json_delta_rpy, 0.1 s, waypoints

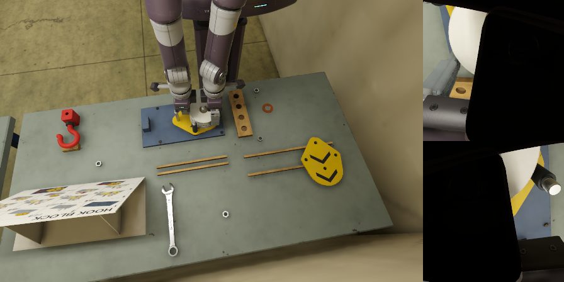R 333 -211 64, -1 0 -100, 99 -13 -1, 0. L 347 -103 64, 0 2 -100, -99 12 1, 94. Base. Camera 792 -180 816, -39 6 -92, 15 99 0

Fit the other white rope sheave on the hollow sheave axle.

{"right": {"position": {"x": 2.5, "y": -1.4, "z": 2.0}, "rotation": {"roll": 0.2, "pitch": -0.2, "yaw": 0.2}}, "left": {"position": {"x": 2.9, "y": -4.5, "z": 2.6}, "rotation": {"roll": -1.2, "pitch": -0.4, "yaw": -0.7}}, "base": {"forward": 0.3, "left": 0.1, "turn_left": 0.0}}
